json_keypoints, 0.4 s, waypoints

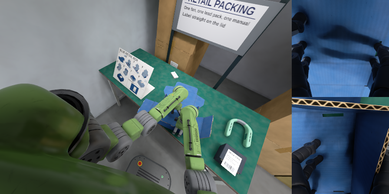R 444 -61 15, 3 1 -100, -100 2 -3, 75, tips 19 -46 146, 18 45 146, -18 45 146, -18 -46 146. L 558 19 15, 2 0 -100, 1 100 0, 126, tips 18 74 147, 18 -74 147, -18 -73 147, -18 74 147. Base. Camera 90 30 792, 52 26 -81, 44 -90 0
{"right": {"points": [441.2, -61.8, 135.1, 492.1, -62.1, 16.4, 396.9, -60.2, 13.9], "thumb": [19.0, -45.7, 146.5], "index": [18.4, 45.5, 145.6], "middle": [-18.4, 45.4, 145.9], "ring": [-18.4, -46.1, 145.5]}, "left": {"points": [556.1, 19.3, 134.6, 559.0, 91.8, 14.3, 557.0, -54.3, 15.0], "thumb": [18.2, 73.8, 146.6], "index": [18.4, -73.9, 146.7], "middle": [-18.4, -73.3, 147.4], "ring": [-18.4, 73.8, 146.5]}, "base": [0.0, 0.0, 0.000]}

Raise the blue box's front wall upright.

{"right": {"points": [443.6, -59.4, 121.7, 490.6, -60.2, 1.6, 395.9, -58.4, 1.8], "thumb": [18.7, -45.7, 146.9], "index": [18.4, 45.4, 146.6], "middle": [-18.4, 44.9, 146.4], "ring": [-18.4, -46.3, 147.6]}, "left": {"points": [555.3, 27.0, 160.9, 555.9, 89.6, 40.2, 555.1, -38.4, 41.7], "thumb": [18.1, 61.1, 146.7], "index": [18.4, -61.0, 146.9], "middle": [-18.4, -61.3, 146.6], "ring": [-18.4, 61.0, 146.7]}, "base": [0.0, 0.1, 0.000]}
